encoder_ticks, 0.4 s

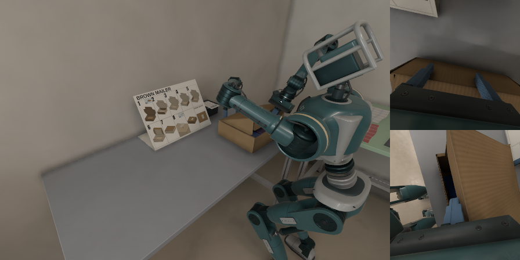R joints 146 20 -108 135 -68 43 19, 266 27 142, 24 35 -90, 97 -5 24, 0. L joints 110 14 -109 79 -68 81 -123, 507 40 77, 0 0 -100, -4 -100 0, 96. Torso joints 267. Base. Camera -161 895 624, 66 -55 -52, -65 -76 -2
3708,2272,817,3586,1271,2535,2263,0,3305,2212,810,2943,1277,2972,651,96,267,0,0,2048

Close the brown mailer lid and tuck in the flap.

3703,2254,796,3596,1233,2510,2294,0,3303,2212,810,2946,1280,2973,652,96,266,0,0,2048
